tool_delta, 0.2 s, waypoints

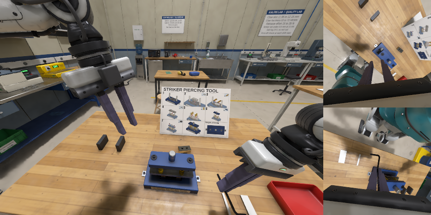R 180 352 151, -40 92 4, -92 -39 -9, 5. L -97 198 236, 21 98 -2, 62 -12 77, 29. Base. Camera 500, 0 51 86, 100 0 0

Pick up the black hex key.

R492521494489500539495 L481504499496492460500 B500500500
